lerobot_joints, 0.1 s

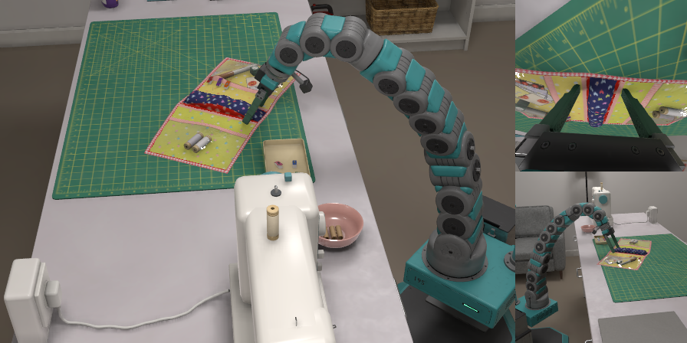R joints 78 6 -9 9 15 33 11, 327 -495 920, 12 -43 -89, 96 28 0, 80. Torso joints 214. Camera 1549 587 1975, -59 -52 -61, -65 76 -2
{"j1.pos": 78.2, "j2.pos": 5.7, "j3.pos": -9.1, "j4.pos": 8.8, "j5.pos": 15.2, "j6.pos": 33.1, "j7.pos": 11.3, "grip.pos": 100, "t1.pos": 214.3}

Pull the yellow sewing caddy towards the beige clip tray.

{"j1.pos": 78.2, "j2.pos": 5.7, "j3.pos": -9.1, "j4.pos": 8.8, "j5.pos": 15.2, "j6.pos": 33.1, "j7.pos": 11.3, "grip.pos": 100, "t1.pos": 213.9}
